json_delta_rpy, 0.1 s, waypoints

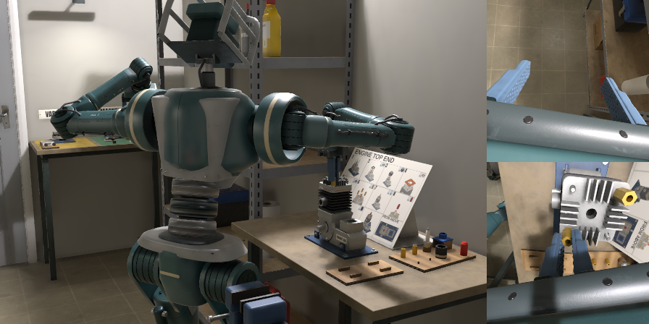R 455 -181 233, 0 -1 -100, 97 -23 0, 12. L 339 529 422, 46 49 -74, 72 -69 0, 95. Base. Camera -1178 -864 612, 83 52 -18, 53 -85 -1

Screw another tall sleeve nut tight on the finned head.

{"right": {"position": {"x": 0.6, "y": 1.2, "z": 0.0}, "rotation": {"roll": 0.4, "pitch": -0.5, "yaw": -38.5}, "grip": 0.08}, "left": {"position": {"x": 0.8, "y": 0.0, "z": -0.1}, "rotation": {"roll": -0.3, "pitch": 0.2, "yaw": -0.7}}, "base": {"forward": -0.1, "left": 0.0, "turn_left": 0.0}}
